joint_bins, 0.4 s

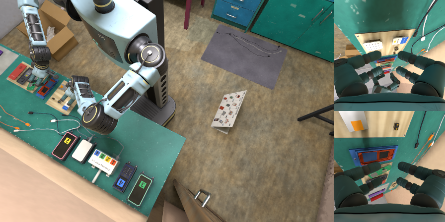R joints 59 81 -98 126 22 -58 52, 425 -348 892, 53 -19 -83, 81 40 43, 28, tips 19 -22 109, 19 22 109, -19 22 109, -19 -22 109. L joints 79 2 -118 102 32 -48 -37, 366 -155 888, 35 -49 -80, 93 31 22, 28, tips 19 22 109, 19 -22 109, -19 -22 109, -19 22 109. Torso joints 775. Base. Camera 307 512 1774, -24 -22 -95, -66 75 -1

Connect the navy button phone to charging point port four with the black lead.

128 128 128 130 127 126 129 66 128 128 128 128 128 128 128 128 128 128 128 128 128 129 128 130 126 127 129 63 128 128 128 128 128 128 128 128 128 128 128 128 128 154 90 166
